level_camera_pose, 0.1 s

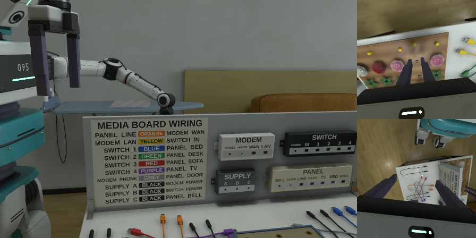R -268 85 667, 0 100 0, 13 0 99, 128. L -40 462 1173, 3 99 -15, 98 0 18, 28. Base. Camera 538, 0 23 97, 100 -2 0
R433521417500600500513500599128 L490615543503599485598500518028 B500500500

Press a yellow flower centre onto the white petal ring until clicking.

L489619550503599485598500518028
